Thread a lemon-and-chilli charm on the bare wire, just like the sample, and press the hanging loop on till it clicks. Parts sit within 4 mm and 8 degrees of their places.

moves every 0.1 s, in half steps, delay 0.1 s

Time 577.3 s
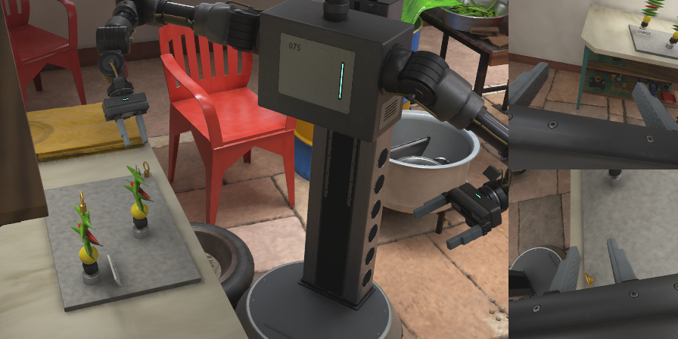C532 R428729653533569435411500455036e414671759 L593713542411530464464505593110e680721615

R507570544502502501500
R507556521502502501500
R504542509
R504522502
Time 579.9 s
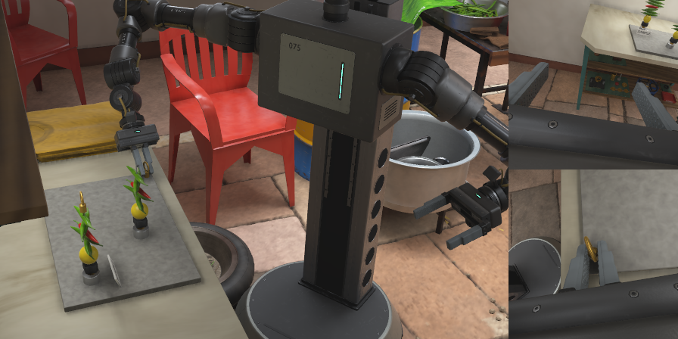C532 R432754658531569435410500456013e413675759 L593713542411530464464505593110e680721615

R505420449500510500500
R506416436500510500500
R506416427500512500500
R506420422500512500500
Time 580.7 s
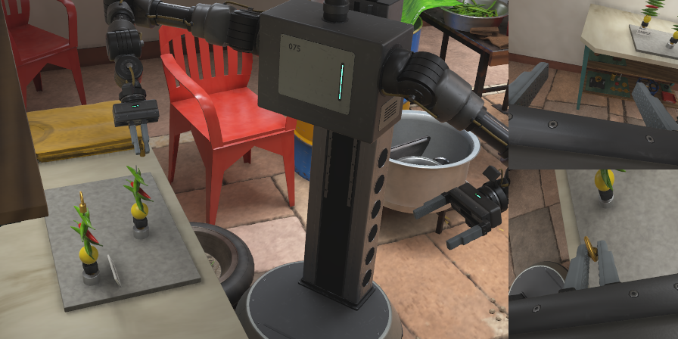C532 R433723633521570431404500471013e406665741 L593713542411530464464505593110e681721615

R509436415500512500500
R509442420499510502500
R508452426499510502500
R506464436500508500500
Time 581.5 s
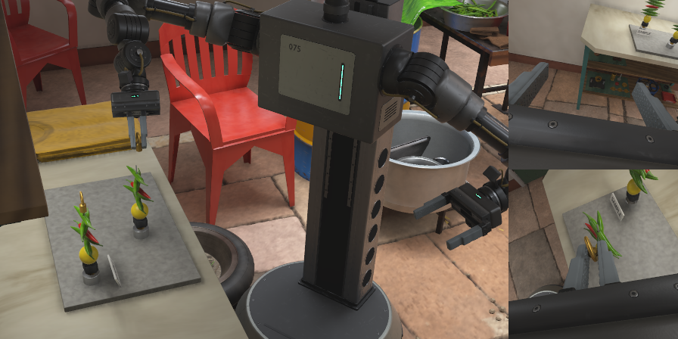C532 R436704605512570429401500483013e405650710 L593713542411530464464505593110e681721615

R501498494
hold
hold
hold
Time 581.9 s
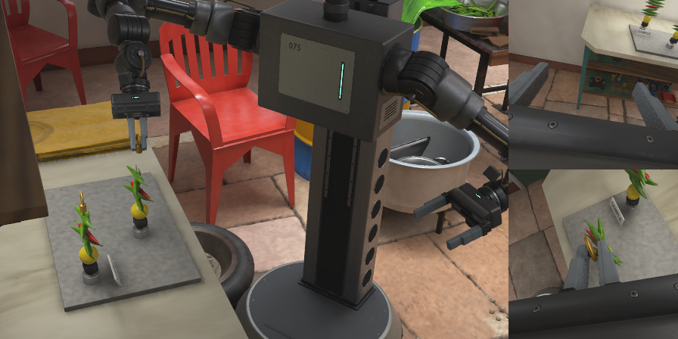C532 R437703602511569429401500484013e405648708 L593713542411530464464505593110e680721615

hold
R499500493
R498500486
R498502477500502500500
R497504470
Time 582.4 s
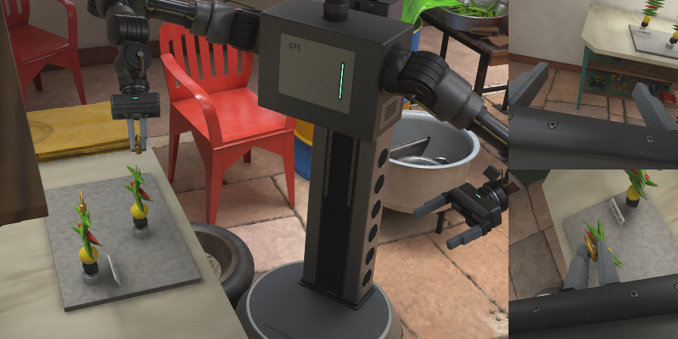C532 R437703600512569429401500484013e405648707 L593713542411530464464505593110e680721615

R498504468
R498504472
R499504479
R500506487
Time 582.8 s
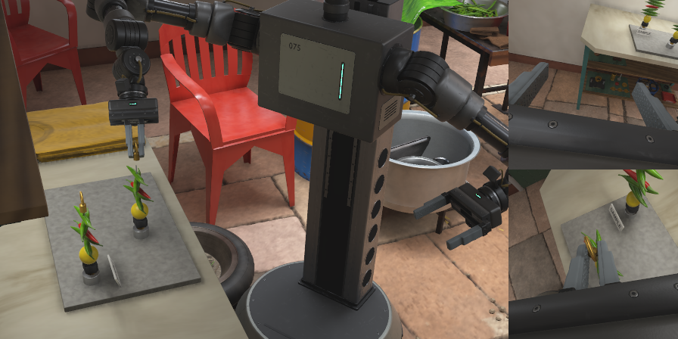C532 R436704595511570429401500485013e406648701 L593713542411530464464505593110e680721615

R499506493
R499508497
R500508500
R500508500
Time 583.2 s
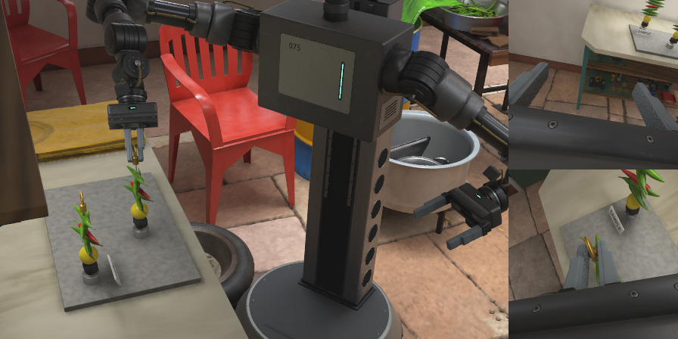C532 R436706592511569429401500485013e406649699 L593713542411530464464505593110e680721615

R499508502
R499508502
hold
hold
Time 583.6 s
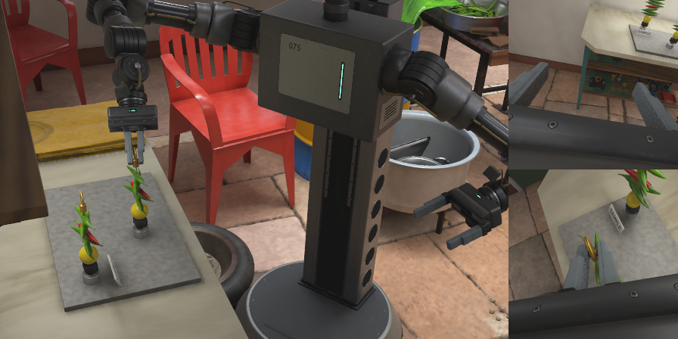C532 R436707592511569429401500485013e406650699 L593713542411530464464505593110e680721615

hold
R500506500
R500514500
R500516500
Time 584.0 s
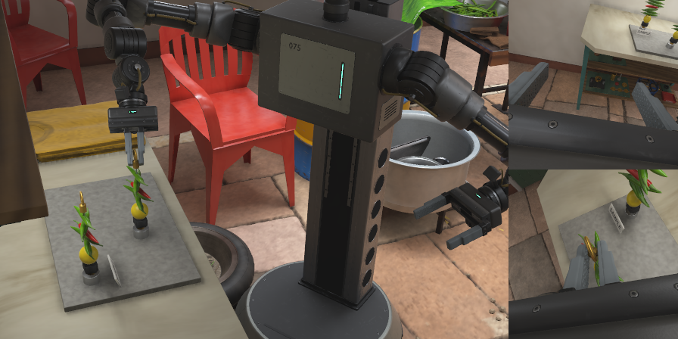C532 R436708592511569429401500485013e406650699 L593713542411530464464505593110e680721615

R500514500
R500518500
R500522500
R497524501
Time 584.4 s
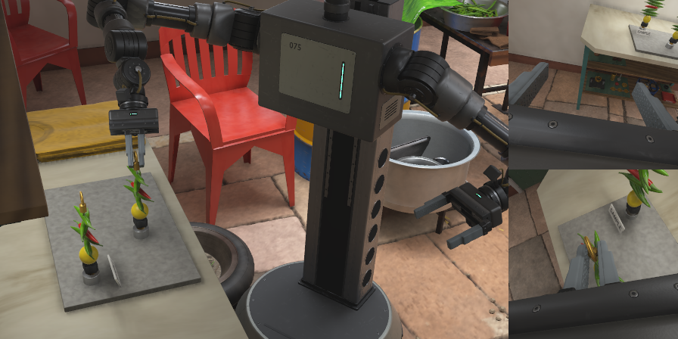C532 R436709592511568428401500485013e405652699 L594713542411530464464505593110e680721615

R497524501
hold
R497522501
R497516501
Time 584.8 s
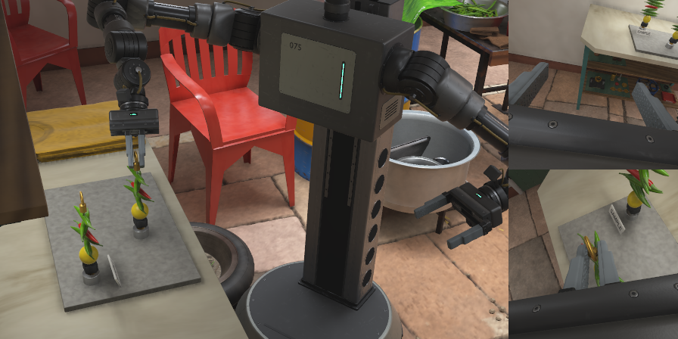C532 R436709592511568427401500485013e405652699 L594713542411530464464505593110e680721615

R497508501
R497502501
R499496502
R500494500
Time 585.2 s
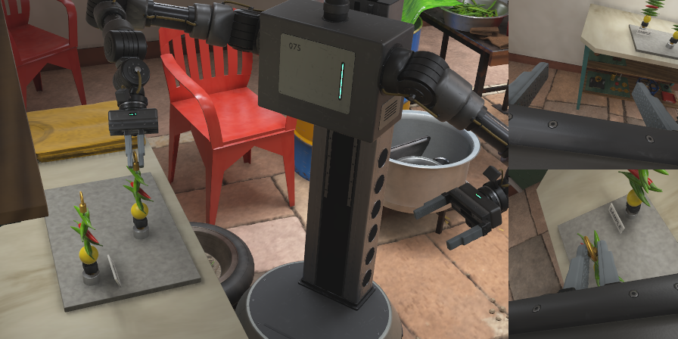C532 R436709592511569428401500485013e405652699 L593713542411530464464505593110e680721615

hold
R500494500
hold
hold
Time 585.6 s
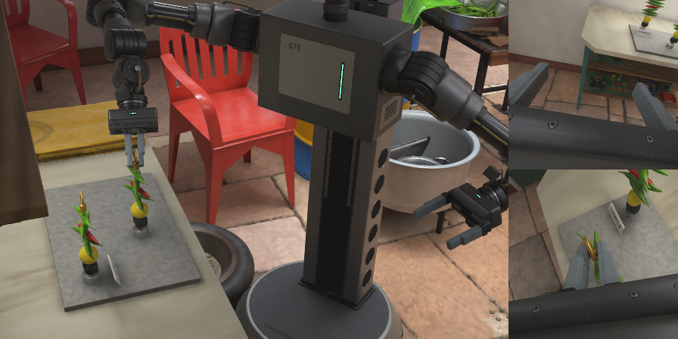C532 R436709592511569429401500485013e405651699 L593713542411530464464505593110e680721615

hold
R502502501
R502506501500500500515
hold
R499502502
hold
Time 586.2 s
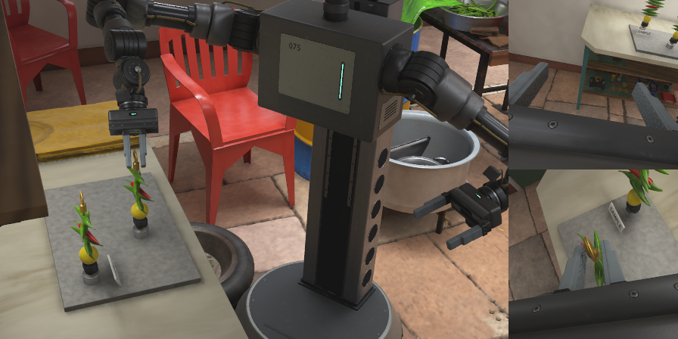C532 R436709592511569429401500485027e405651699 L593713542411530464464505593110e680721615

R498498504
R495488518
R492474538e498482544
R484460563497500501500
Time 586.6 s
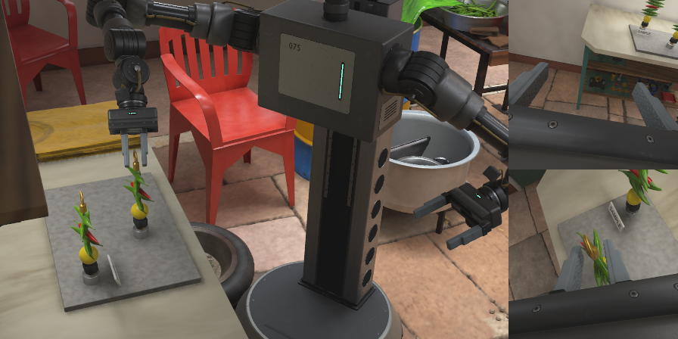C532 R436708594511569429401500485028e405651700 L593713542411530464464505593110e680721615

R482454580496500500500
R495454589496500498500
R511460590496500498500
R524464581496500500500
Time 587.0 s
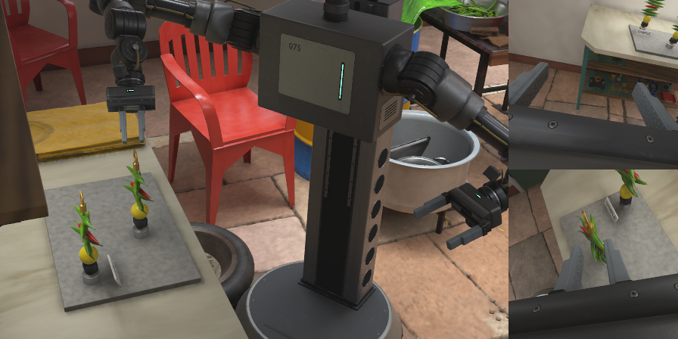C532 R433700609511568427401500485028e405649717 L593713542411530464464505593110e680721615

R526468569496500500500
R519476552496500498500
R509482536
R504492520
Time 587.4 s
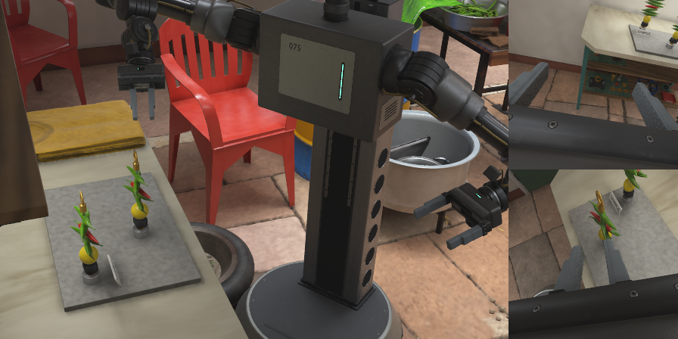C532 R437694622511565425401500486028e406651732 L594713542411530464464505593110e680721615

R501496507500500500500
hold
hold
hold
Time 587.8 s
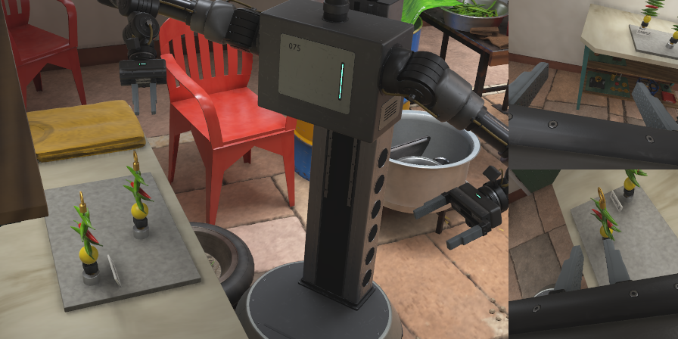C532 R438692626511565425401500486028e407651735 L593713542411530464464505593110e680721615

hold
hold
hold
hold
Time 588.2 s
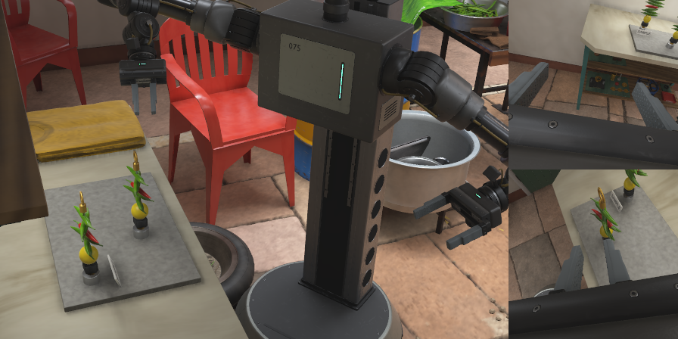C532 R438692626511565425401500486028e407651735 L593713542411530464464505593110e680721615

hold
hold
hold
hold
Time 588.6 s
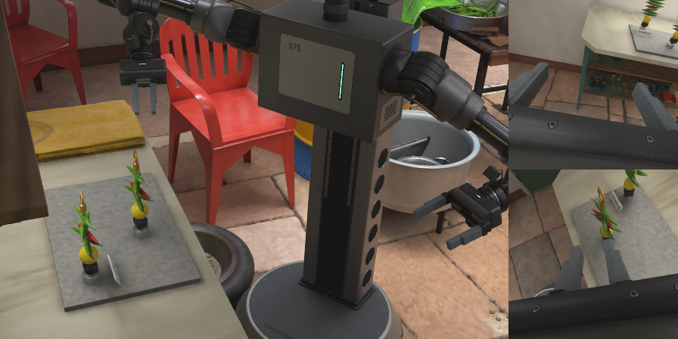C532 R438692626511565425401500486028e407651735 L593713542411530464464505593110e680721615

done
